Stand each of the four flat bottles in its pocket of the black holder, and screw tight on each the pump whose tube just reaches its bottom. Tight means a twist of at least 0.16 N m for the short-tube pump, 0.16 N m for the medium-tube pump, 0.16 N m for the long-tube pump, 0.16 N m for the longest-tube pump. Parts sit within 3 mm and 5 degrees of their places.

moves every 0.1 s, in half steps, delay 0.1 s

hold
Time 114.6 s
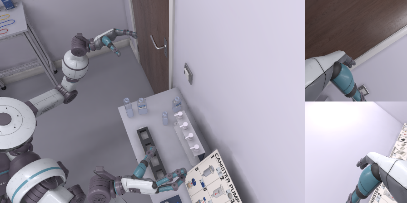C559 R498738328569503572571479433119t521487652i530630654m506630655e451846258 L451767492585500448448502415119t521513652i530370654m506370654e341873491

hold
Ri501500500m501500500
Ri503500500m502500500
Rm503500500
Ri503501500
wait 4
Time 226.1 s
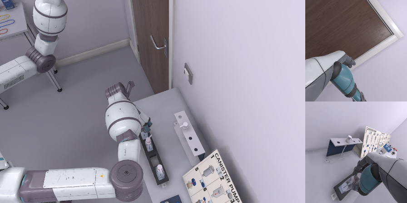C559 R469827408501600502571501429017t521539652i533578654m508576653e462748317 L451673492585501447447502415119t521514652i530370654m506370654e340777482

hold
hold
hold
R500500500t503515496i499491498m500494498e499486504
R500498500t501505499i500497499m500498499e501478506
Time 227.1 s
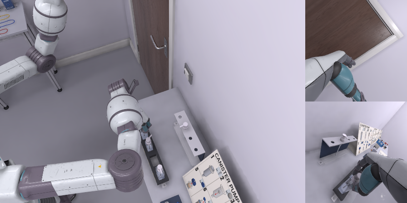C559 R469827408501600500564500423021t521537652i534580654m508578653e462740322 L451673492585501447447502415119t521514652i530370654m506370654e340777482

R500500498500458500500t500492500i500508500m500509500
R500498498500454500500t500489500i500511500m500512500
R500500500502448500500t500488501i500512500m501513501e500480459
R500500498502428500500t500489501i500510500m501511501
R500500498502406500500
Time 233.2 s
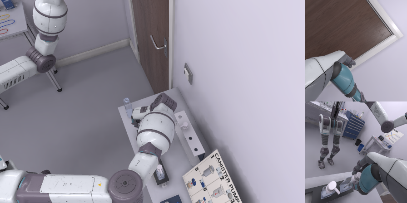C559 R471827408501600498410502543016t521540653i535578655m509575653e462743301 L451673492585501447447502415119t521514652i530370654m506370654e340777482

R498500498504594499500
R498498498504580499500e487472430
R498500498504570499500
R500500498502562498500
R498498498502554498500e492462478
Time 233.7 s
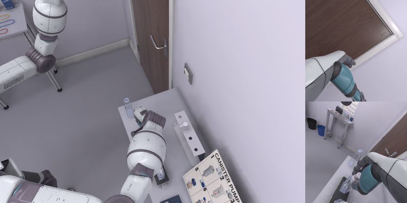C559 R471827407500600499469501595016t521540653i535578654m509575653e459736281 L451674492585501447447502415119t521514652i530370654m506370654e340778482

R498500498502550498500
R498500498500548498500e494476487
R498500500500548500500
R498500500500550498500
R498500500500550498500
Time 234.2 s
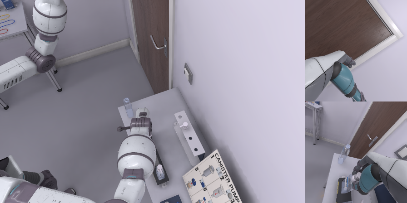C559 R471827407499600500516500599016t521540653i535578654m509575653e457730277 L451673492585501447447502415119t521514652i530370654m506370654e340777482

R498500500498550498500
R498500500498550498500
R498500500498560498500
R498500500498572498500e511514530
R498500502498582498500
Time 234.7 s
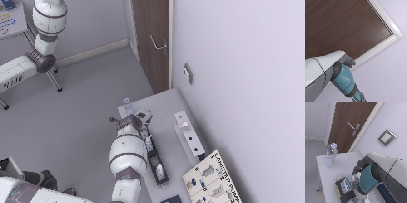C559 R470827407499600500560500580016t521540653i535578654m509575653e458734277 L451673492585501447447502415119t521514652i530370654m506370654e340777482

R498500502498594498500e518510577
R498500502496604497500t506532487i496480493m499488495
R497500504496610497500e518510619
R495500503496608499500
R497500504494596499500t510533487e506514607
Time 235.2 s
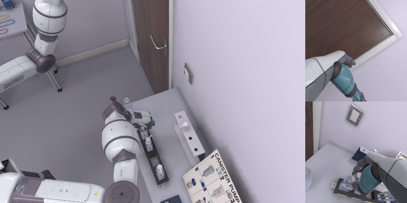C559 R470827407499600502600501506016t518540652i535578654m508575653e462737296 L451673492585501447447502415119t521514652i530370654m506370654e340777482

R498500502494580499500t513533487m500485494
R498500502494562499500
R498500500496548501500t516532487m500484493
R498500500496528501500t517531488i495484493
hold
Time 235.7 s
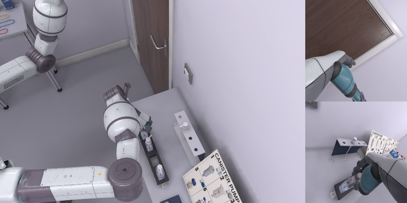C559 R470827408500600501582501443014t514541652i535575654m509577654e463742315 L451674492585501447447502415119t521514652i530370654m506370654e340777482

R496500499t519530488
hold
R496500499500500500500t515524492i497487496m499487495
R496498499500488500500t505508498i499495498m500496498e501488492
R496496497500474502500t500499500i500500499m500501500
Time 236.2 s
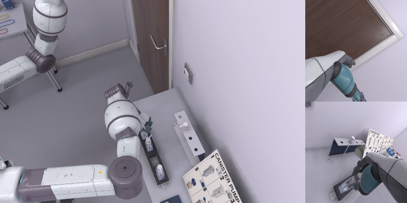C559 R470827408501600500580500440015t513541651i534576654m509577654e462742316 L451673492585501447447502415119t521514652i530370654m506370654e340777482

R498496498500470502500i499500500
R498496498500474500500t500499500i499500500
R500498498500482500500i499500500m500501500
R500500500500490500500t500498500i500502500m500503500
R500492502502494500500t503493500i500508500m500507500
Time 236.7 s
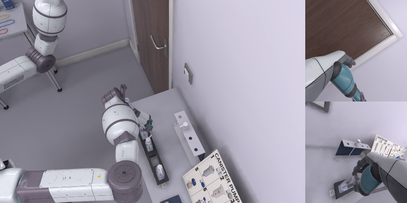C559 R469827407500600500591500459020t513538652i535578654m509579654e463740311 L451673492585501447447502415119t521514652i530370654m506370654e340777482

R500480500t506488501i500513500m500511500
R500454498500500500500t507488501i499513500m500511500e499474494
R500430502t505489501i499512501m500510500e499462496
R493408515496494501500t503490501i499510501m500510500e499452504
R484406534491482504500t501489500i500510500m500510500e498452524
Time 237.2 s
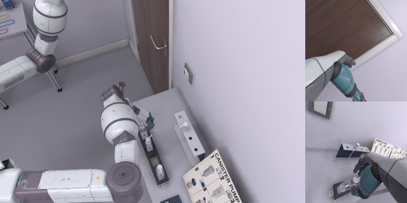C559 R469818407501600501592500461048t520524653i534593654m509593654e463735309 L451673492585501447447502415119t521514652i530370654m506370654e340777482

R465444567480466507500e496464566
R451490599472452507500i500503500m500503500e492478610
R440524615467440504500e485488634
R437530616465436500500e477492636
R438528613468440496500e469494633
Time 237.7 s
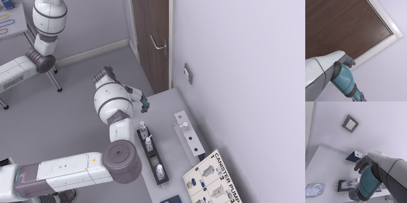C559 R459807425499598481600500495068t521514653i534603655m509602655e461727329 L451674492585501448448502415119t521514652i530370654m506370654e340778482

R441532599474448495500e465500622
R457544565484464497500e474514583
R480546533494482497500e486520542
R496530509500494498500
hold
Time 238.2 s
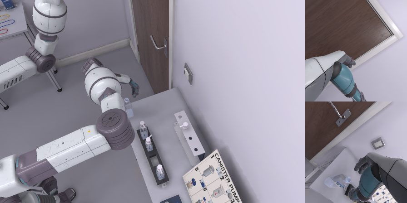C559 R448817446513592463594500533068t521514653i534603655m509602655e454728355 L451673493585500447447502415119t521514652i530370654m506370654e340777482

R500502498
hold
hold
hold
hold
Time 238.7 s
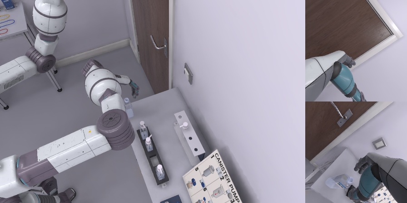C559 R448818446514592463594499534068t521514653i534603655m509602655e453729356 L451673492585501447447502415119t521514652i530370654m506370654e340777482

hold
R500534500t501505500i500497500m500496500
R500568502t501509500i500493500m500493500
R498584500t500511500i500490500m500490500e497546516
R502572502500500500500t500511500i500489500m500489500e495536513
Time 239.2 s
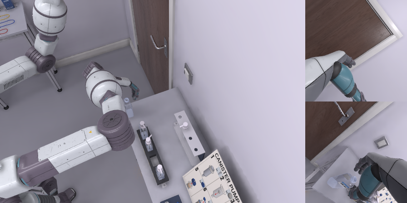C559 R448825446513592463594500534061t521518653i534600655m509599655e453733357 L451673492585501447447502415119t521514652i530370654m506370654e340777482

R500550502t500510500i500489500m500489500e496524509
R498532498t500509500i500489500m500489500
Rt500508500i500494500m500495500
R500498500t500498500i500499500m500499500
R500474500t501511497i499494498m500494497
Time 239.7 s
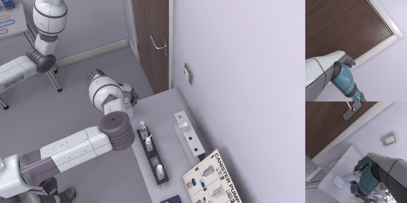C559 R448837446513592463594500533034t521530653i534585655m509584655e453739359 L451673492585501447447502415119t521514652i530370654m506370654e340777482

R500442500t502524493i498487496m499488495
R502406502t503534489i498483495m499484494e503446484
R501388494t504533489i498483495m499484494e504434478
R501384474502500500500t504535489i498481495m499483494e510432459
R502400447502500498500t504534489e516442438
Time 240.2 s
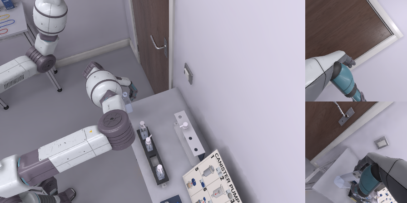C559 R448819446514592464594499534030t521532653i533583654m509583654e454729356 L451673492585500447447503415119t521514652i530370654m506370654e340777482

R505428418505500497500t504533489i498483495e522456415
R506456391505502497500t503530490i498484495m500485494e526470395
R507480375505502497500t503526492i499486496m500487495e524486382
R509484376505500495500t503524493i499487496m500488496e519490377
R515486377505500495500t502523494i499488497m499489496e512492370
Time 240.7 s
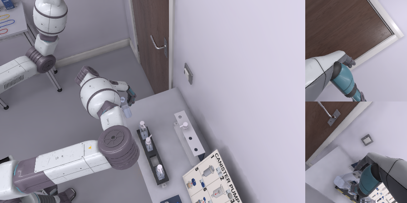C559 R449803424516593468594495534031t521532653i533583655m509583654e459719331 L451674492585501447447502415119t521514652i530370654m506370654e340778482

R523492378505500495500t502522494i499489497e507502365
R542488386507502495500t502521494m499490496e498504357
R557488393507502495500m499490497e489508351
R570490399507500495500e479514352
R577492403505500495500t502523494m499489496e470520354
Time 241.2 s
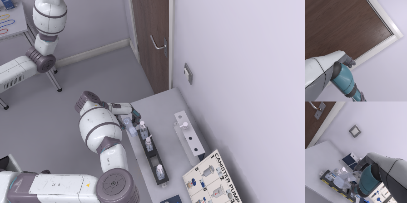C559 R457799393521595475594488533031t521531653i534583655m509583654e460719294 L451673492585500447447502415119t521514652i530370654m506370654e340777482

R578496407505500495500t503525493i498488496m500488495e463528361
R575508412507500493500e458534374
R560546428505500495500e467542404
R543584447505500495500t503526493i498487497m499488496e478546443
R523602474t503528492i498486497m499487496e495538483
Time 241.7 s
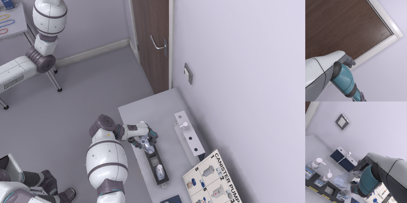C559 R477802370525595480593482533031t522531653i534583654m510583654e451727260 L451674492585501447447502415119t521514652i530370654m506370654e340778482

R508608491m499487495e508532512
R500586502t503527492i498486496e511534516
R499550504502500498500t503526493m499487495e505532507
R498524500t503525493i499487496m499488496e500520500
hold
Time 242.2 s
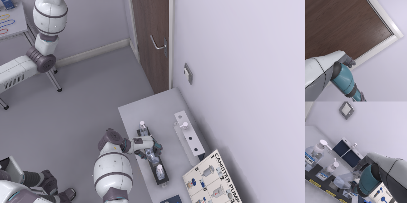C559 R480824367527594482592480532031t522531653i533583655m509583654e452736260 L451673493585501447447502415119t521514652i530370654m506370654e340777482

R500498500t502524494i499488497m499489496
Rt502523494
hold
R500500502
hold
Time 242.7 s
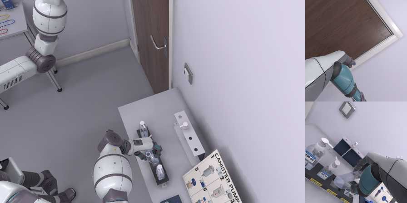C559 R480826366527594482592479532031t521531653i534583655m509583654e451737260 L451673492585501447447502415119t521514652i530370654m506370654e340777482

hold
hold
Rt502522494i498489497m500490496
hold
hold
R502512500502500500500
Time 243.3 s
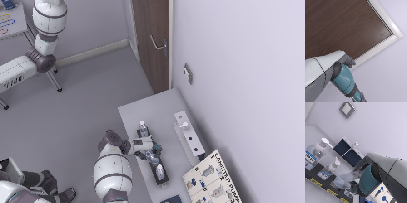C559 R480826366527594482592479532031t521531653i534583655m509583654e451737260 L451673492585501447447502415119t521514652i530370654m506370654e340777482

R504524499504500503500
R504524499t503523494i499488497m499489497
R502514498
hold
R496500497
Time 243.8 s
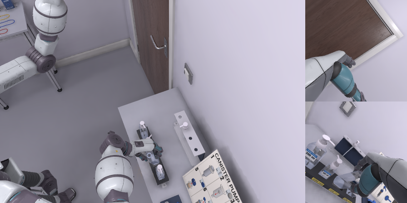C559 R481830366526595483593480532031t522531653i534583655m509583655e452739260 L451673492585501447447502415119t521514652i530370654m506370654e340777482

R492498488t502522494
R491500482498500500500
R501502494491500506500
R512504510483500513500
R516504523479500516500t500521494i498489497m500491496
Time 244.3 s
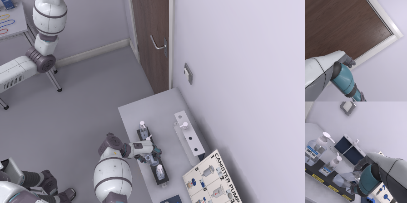C559 R480830364525595481593482532031t523531653i534583655m509582655e451739259 L451673492585501447447502415119t521514652i530370654m506370654e340777482

R516506525479500516500e524480557
R516508523481500513500
R513510519486500512500t501523494i499488497
R508516514491500506500t501524493m499489496
R504520509t501525493
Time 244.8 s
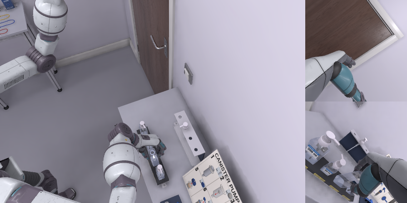C559 R483832369514593466594499534031t522531653i533583655m509582654e456736272 L451674493585501447448502415119t521514652i530370654m506370654e340777482

R501520504
R500516502
R500508500t502524493m500489496
hold
hold
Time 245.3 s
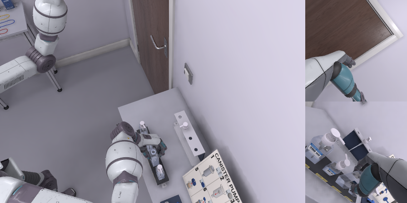C559 R484836371513592464594500534031t521531653i534583655m509583654e457737276 L451673492585501447447502415119t521514652i530370654m506370654e340777482

hold
Rt502518495i499491497m500491497
R502502500t501506499i500497499m500497499
Rt500499500i500501500m499500500
R500500498m500501500
R500496498i500501500m500501500
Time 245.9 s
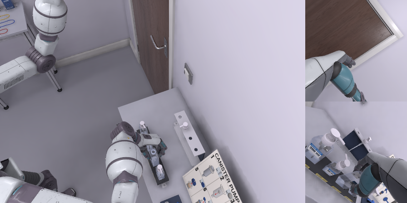C559 R484836371513592464594500534034t521529653i534584655m509584654e457737276 L451673492585501447447502415119t521514652i530370654m506370654e340777482

R500490500t500499500i500501500m500501500
R500466500t500498500i500503500m500503500e498482491
R502436500t500494500i500507500m500507500e493472482
R505408505502496502500i500506500e489466473
R514396511502488502500t500498500m500504500e486466465
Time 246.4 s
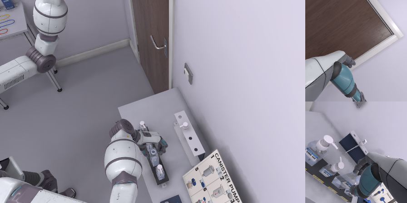C559 R484826371513593465594500534043t521526653i534589655m509589655e457734273 L451673492585501447447502415119t521514652i530370654m506370654e340777482

R538410527507464505500e482476454
R561434546513442508500e479486449
R572454550516432513500e480494456
R572468548516430513500e485492471
R567480543516434513500e494490489
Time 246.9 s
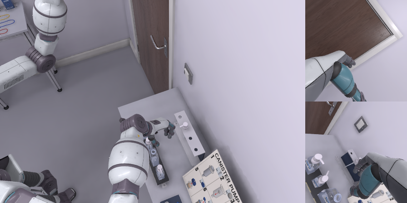C559 R497807381518596479571502571046t521525653i534592655m509592655e452728263 L451673492585500447447503415119t521514652i530370654m506370654e340777482

R558480539514444513500
R550482536510452512500
R547484533508454512500
R549488534508454514500
R554492537506454513500e524530557
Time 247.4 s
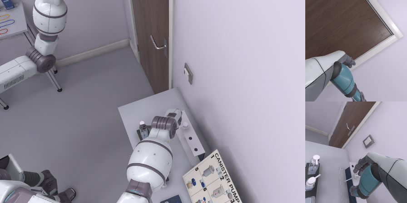C559 R511802391514599495529501596046t521525653i534592655m509592655e453726265 L451673492585501448448502415119t521514652i530370654m506370654e340777482

R557498541503452515500e528546577
R555506541503452515500
R542538534502456513500
R526576523500460510500
R513586508499474506500
